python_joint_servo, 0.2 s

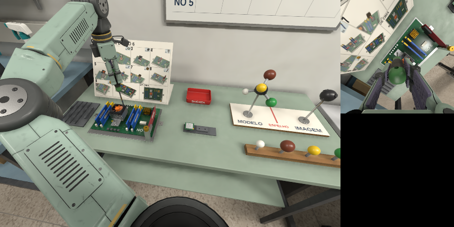R joints -69 109 81 68 75 105 49, 727 320 198, 0 0 -100, -78 -62 0, 32. Torso joints 598. Base. Head 9 46. Camera 235 12 529, 69 10 -72, 15 -99 0
arm.servo_j([-1.200, 1.903, 1.407, 1.191, 1.318, 1.838, 0.848])
arm.gripper.move(0.032)
torso.move(0.598)
base.move(0.000, 0.000, 0.000)
head.move(0.151, 0.800)

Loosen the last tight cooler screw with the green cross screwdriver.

arm.servo_j([-1.206, 1.920, 1.438, 1.200, 1.289, 1.815, 0.403])
arm.gripper.move(0.023)
